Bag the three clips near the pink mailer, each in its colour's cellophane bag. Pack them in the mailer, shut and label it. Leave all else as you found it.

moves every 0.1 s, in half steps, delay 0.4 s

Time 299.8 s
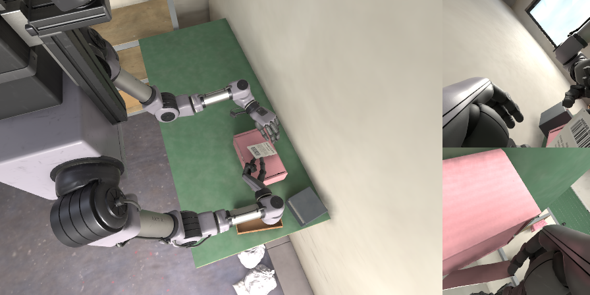C563 R529729350525482595416544531007t515531625i522562626m505544574r489540566l473538560e465692277 L544723370539574445453567557031t515476624i523430625m505430625r489460566l473462559e440688389

hold
hold
hold
hold
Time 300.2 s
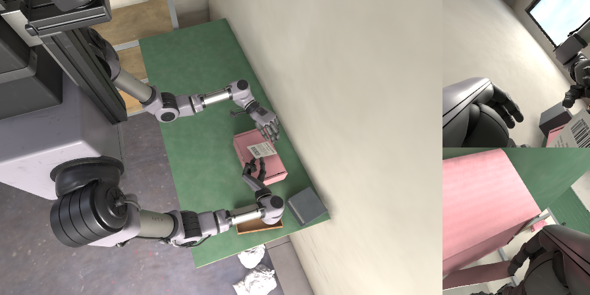C563 R529729350525482595416544531007t515531625i522562626m505544574r489540566l473538560e465692278 L544723370539574445453567557031t515476624i523430625m505430625r489460566l473462559e440688389

hold
L500502500
L502508496
Ri500500501 L503514490
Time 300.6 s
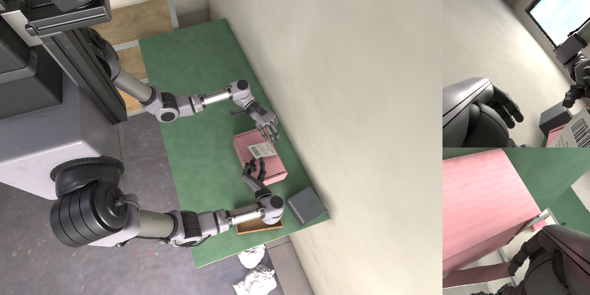C563 R529729350525482595416544531007t515531625i522562625m505544574r489540566l473538560e465692278 L544723370539574445453567557031t515476624i523430625m505430625r489460566l473462559e440688389

L505522484
L507530482502500500500
L507532484
L505530488
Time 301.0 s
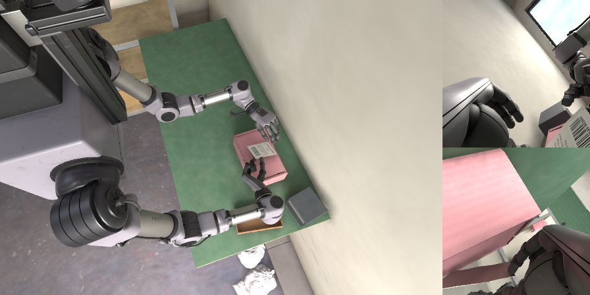C563 R529729350526482595416544531007t515531625i522562625m505544574r489540566l473538560e465692278 L544724369539574445453567557031t515476624i523430625m505430625r489460566l473462559e441688389

L502526494
L502522498
L502518500
L500518500500498500500
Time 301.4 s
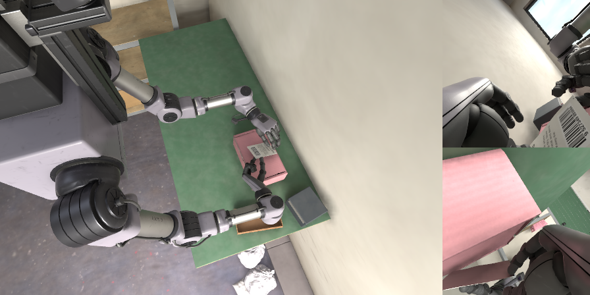C563 R530729350526482595416544531007t515531625i522562626m505544574r489540566l473538560e465692278 L545730366539574446453567557031t515476624i523430625m505430625r489460566l473462559e443687387

Ri500500499 L498518500
L498518502
L500516500
L500514500t499506501
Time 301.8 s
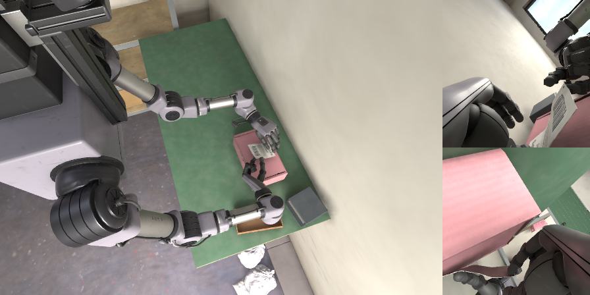C563 R529729350526482595416544531007t515531625i522562626m505544574r489540566l473538560e465692277 L546735365539574446453567557031t515476624i523430625m505430625r489460566l473462559e446686388

R498500498 Lt498509502
L498510498t497511503
Lt496513503
L498508496t496515503
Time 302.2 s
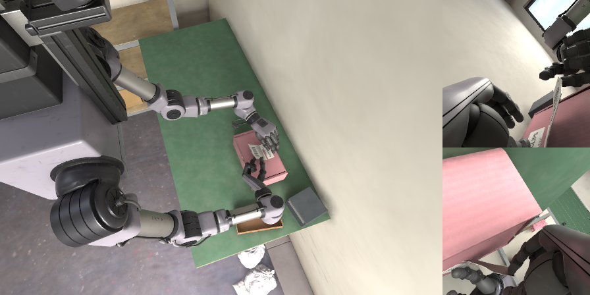C563 R530729350526482595416544531007t515531625i522562625m505544574r489540566l473538560e465692278 L546738366540574446453567557024t517469623i523430625m505430625r489460566l473462559e447685389

Lt495517503
Ri500500501 Lt495519503
Lt495520502
Lt494521502
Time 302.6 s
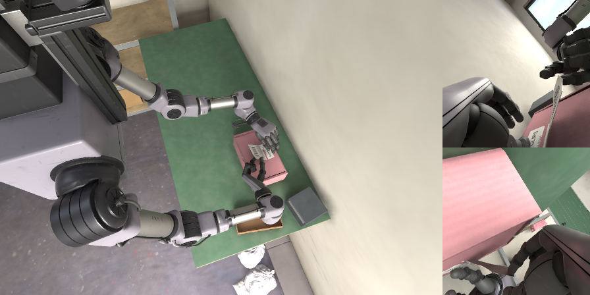C563 R529729350526482595416544531007t515531625i522562625m505544574r489540566l473538560e465692277 L546738366540574446453567557023t517468623i523430625m505430625r489460566l473462559e447685389

Lt494522502
Lt494523502
Lt493524502
Lt493525501
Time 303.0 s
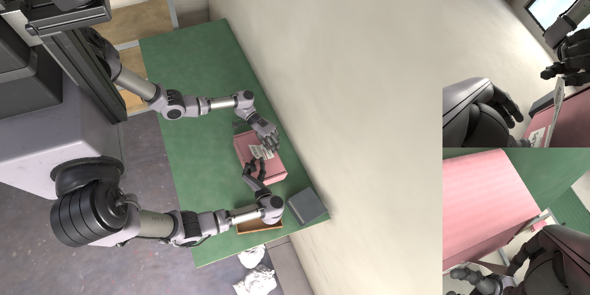C563 R529729350525482595416544531007t515531625i522562626m505544574r489540566l473538560e465692277 L546737366540574446453567557024t517470623i523430625m505430625r489460566l473462559e447685389

Lt493526501
Lt493527501
Ri500500499 Lt493528501
Lt492529501
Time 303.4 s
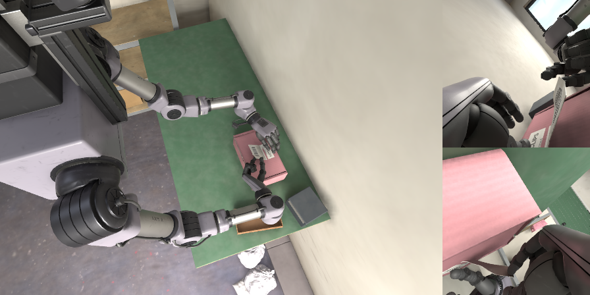C563 R529729350526482595416544531007t515531625i522562626m505544574r489540566l473538560e465692277 L546737365540574446453567557025t516471624i523430625m505430625r489460566l473462559e447685389

R498500498
R496500498 Lt492530500
R494500496 Lt492531500
R492500493 Lt492531500
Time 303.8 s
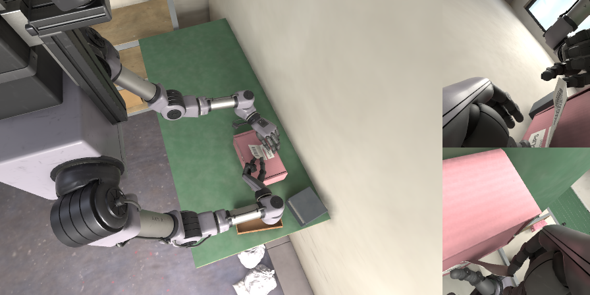C563 R530729350526482595416544531007t515531625i522562626m505544574r489540566l473538560e465692277 L546737365540574446453567557026t516472623i523430625m505430625r489460566l473462559e447685389

R491500491 Lt492532500
R489500491
R489500491
R488500493 Lt491532499
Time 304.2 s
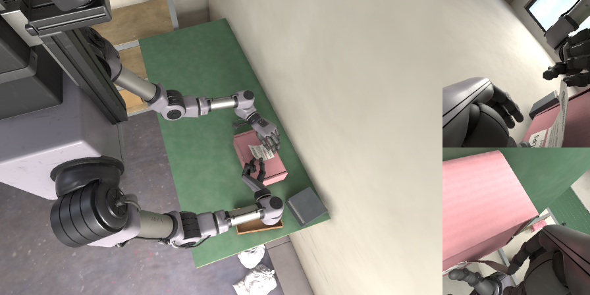C563 R529729349526482595416544531007t515531625i522562625m505544574r489540566l473538560e464692277 L546737365540574446453567557027t516473623i523430625m505430625r489460566l473462559e447685389

R489500491
R489502487 Lt491532499
R487502483 Lt492531500
R485502483 Lt492530500
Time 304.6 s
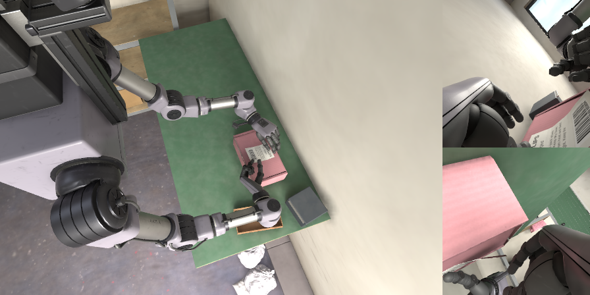C563 R527729347526482595416544531007t515531625i522562625m505544574r489540566l473538560e462693275 L546737365540574445453567557028t516473624i523430625m505430625r489460566l473462559e447685389

R487502485
R491502487 Lt492529499
R495502492
Lt492528500
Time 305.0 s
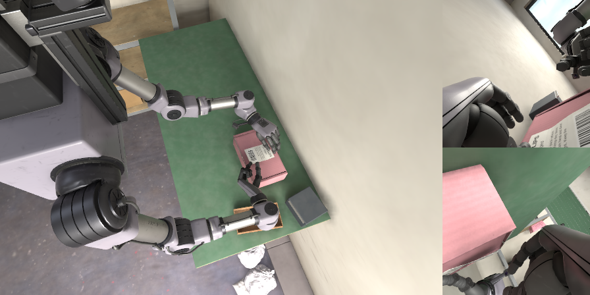C563 R524729344526482595416544531007t515531625i522562625m505544574r489540566l473538560e459694273 L546737365540574445453568556029t516474623i523430625m505430625r489460566l473462559e447685389

Lt492527500
Lt492526500
Lt492526500
Lt493525501
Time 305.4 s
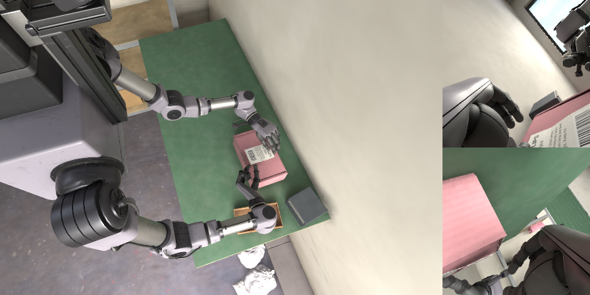C563 R523729342526482595416544531007t515531625i522562625m505544574r489540566l473538560e457694270 L546737365540574445452567557029t515474623i523430625m505430625r489460566l473462559e447685389

Lt493524501
R496500502
Lt493524501
hold
